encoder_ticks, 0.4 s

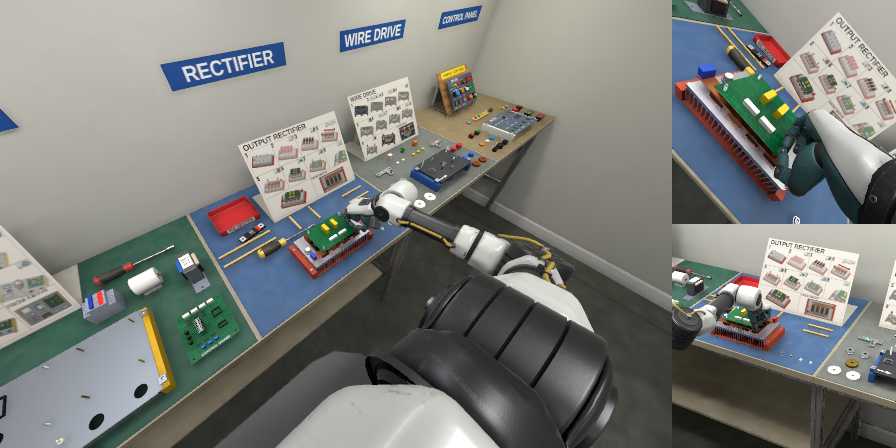R joints -11 58 103 62 -45 -9, 427 -444 80, 8 2 -100, 95 30 8, 1, tips 17 35 106, 19 57 108, 7 44 69, -9 41 62, -21 40 56. Torso joints 447. Base. Head -39 48. Camera 52 -56 698, 52 -42 -75, -63 -77 0
1921,2708,3223,2752,1539,1945,1,17,35,106,19,57,108,7,44,69,-9,41,62,-21,40,56,447,0,0,2048,1601,2595

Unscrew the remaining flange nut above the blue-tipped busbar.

2069,2686,3078,3037,1333,1473,0,18,36,104,20,52,106,7,44,69,-9,41,62,-21,40,56,447,0,0,2048,1602,2595
